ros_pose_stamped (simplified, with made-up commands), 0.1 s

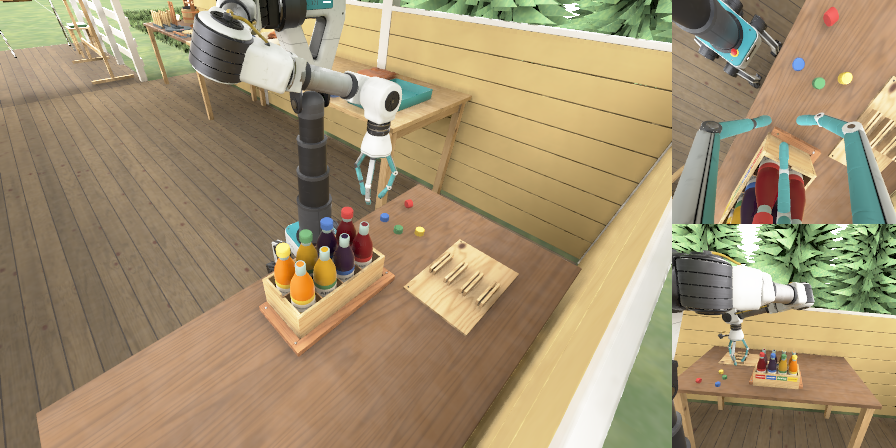R 442 -62 173, 1 -1 -100, 99 13 1, 45, tips 0 -29 200, 25 14 199, -25 14 199. Base. Camera 1005 -591 721, -62 44 -66, 57 82 2
pose: {position: {x: 0.4415, y: -0.0615, z: 0.1726}, orientation: {x: 0.660, y: 0.751, z: 0.001, w: 0.005}}
gripper: {position: 0.0447}
thumb: {thumb_x: 0.0000, thumb_y: -0.0289, thumb_z: 0.1997}
index: {index_x: 0.0248, index_y: 0.0143, index_z: 0.1994}
middle: {middle_x: -0.0249, middle_y: 0.0143, middle_z: 0.1992}
base: {forward: 0.0000, left: 0.0000, turn_left: 0.000}

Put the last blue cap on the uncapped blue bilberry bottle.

pose: {position: {x: 0.4241, y: -0.0115, z: 0.1206}, orientation: {x: 0.660, y: 0.751, z: 0.002, w: 0.000}}
gripper: {position: 0.0446}
index: {index_x: 0.0244, index_y: 0.0150, index_z: 0.1996}
middle: {middle_x: -0.0250, middle_y: 0.0142, middle_z: 0.1992}
base: {forward: 0.0001, left: -0.0001, turn_left: 0.000}
